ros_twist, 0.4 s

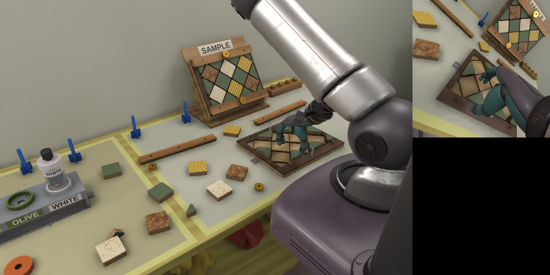R 402 -187 55, -1 0 -100, 100 0 -1, 66, tips 15 7 124, 24 88 125, 6 87 125, -10 40 62, -22 40 56. Base. Camera -134 464 610, 72 -45 -53, -55 -83 -4

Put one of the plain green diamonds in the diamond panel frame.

twist: {linear: {x: 0.059, y: 0.242, z: 0.015}, angular: {x: 0.00, y: 0.00, z: 0.14}}
gripper: {position: 0.067}
thumb: {thumb_x: 0.000, thumb_y: 0.000, thumb_z: 0.000}
index: {index_x: 0.000, index_y: 0.000, index_z: 0.000}
middle: {middle_x: 0.000, middle_y: 0.000, middle_z: 0.000}
ring: {ring_x: 0.000, ring_y: -0.001, ring_z: 0.007}
little: {little_x: -0.001, little_y: 0.000, little_z: 0.004}
cmd_vel: {linear: {x: 0.000, y: 0.000}, angular: {z: 0.000}}
